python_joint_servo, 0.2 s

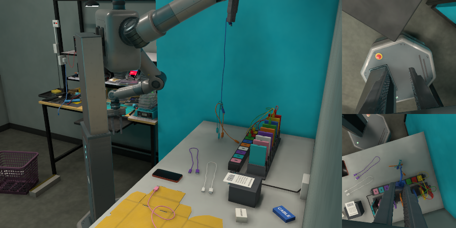R joints 129 46 -100 94 124 -103 -53, 547 -273 1501, -3 11 -99, 97 25 0, 16. L joints 40 -11 143 112 152 81 124, 85 329 736, -4 -23 -97, 99 -16 0, 40. Torso joints 938. Base. Camera -392 -1644 1605, 38 86 -35, 91 -41 0
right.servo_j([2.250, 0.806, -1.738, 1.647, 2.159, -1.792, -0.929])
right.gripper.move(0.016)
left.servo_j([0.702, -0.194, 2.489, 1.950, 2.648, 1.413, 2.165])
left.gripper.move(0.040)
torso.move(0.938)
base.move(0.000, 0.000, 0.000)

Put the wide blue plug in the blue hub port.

right.servo_j([2.231, 0.887, -1.761, 1.715, 2.123, -1.770, -0.957])
right.gripper.move(0.000)
left.servo_j([0.702, -0.194, 2.489, 1.949, 2.648, 1.413, 2.165])
